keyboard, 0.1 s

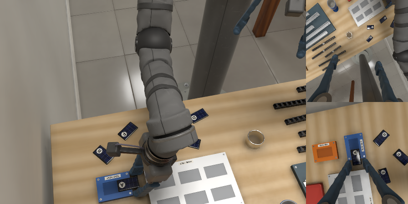R -27 748 253, -27 96 -6, -21 0 98, 38. L 255 481 476, 0 100 0, -88 0 47, 124. Camera 766, 1 84 54, 100 -1 0

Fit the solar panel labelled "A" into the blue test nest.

R> a3 r3 s1 j1
